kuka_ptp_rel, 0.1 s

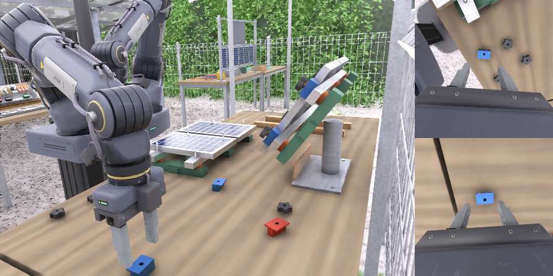R joints 33 59 18 50 -36 67 -14, 585 -475 58, 0 0 -100, -3 100 0, 56. L joints -49 59 17 88 -30 57 -38, 290 -205 131, 0 0 -100, 87 -50 0, 56. Torso joints 579. Base. Camera 907 -782 362, -49 82 -29, 87 50 -5

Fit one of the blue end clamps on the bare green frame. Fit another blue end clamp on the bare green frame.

R: PTP_REL {A1 -0.01, A2 -0.05, A3 0.00, A4 0.05, A5 0.01, A6 0.01, A7 0.03}
L: PTP_REL {A1 0.04, A2 0.78, A3 -0.34, A4 0.26, A5 -0.37, A6 -1.04, A7 0.22}
